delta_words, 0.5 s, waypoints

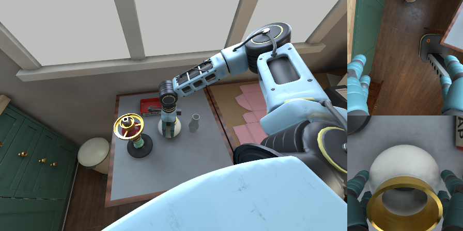R -19 567 331, 0 100 0, 9 0 100, 106, tips 19 -60 132, 19 61 132, -19 61 132, -19 -60 132. L -519 160 -71, 0 100 0, 88 0 47, 112, tips 19 66 131, 19 -66 131, -19 -66 131, -19 66 131. Base. Head -28 56. Camera 621, 0 83 56, 100 0 0

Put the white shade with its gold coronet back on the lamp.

R down 4 near 1 tipaway 0 close 24t500518501i500472502m500473501r500526502 L right 0 B500500500 E501500
